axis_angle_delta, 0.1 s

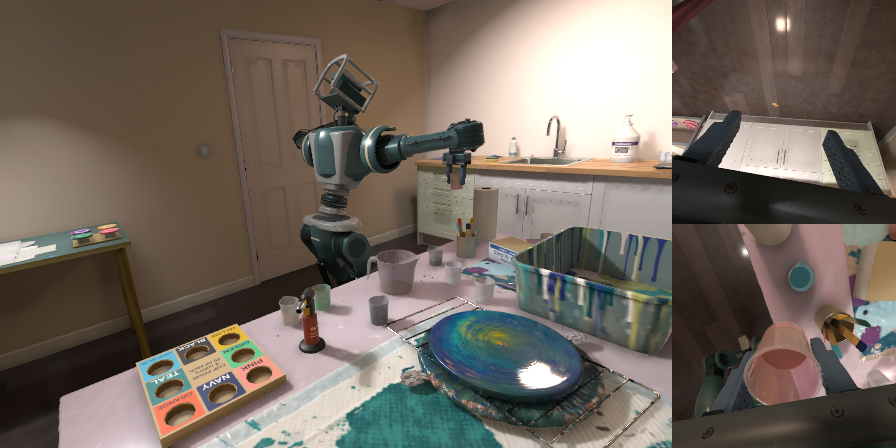R 363 -330 287, 0 0 -100, -10 -100 0, 55. L 408 246 389, 49 -13 -86, 26 97 0, 87. Base. Camera -935 -1179 539, 58 77 -26, 78 -62 -7

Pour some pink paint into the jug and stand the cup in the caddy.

right position: 0.0 0.0 0.0; gripper: 4.8
left position: 0.0 0.0 0.0
base: -0.5 0.0 -1.3
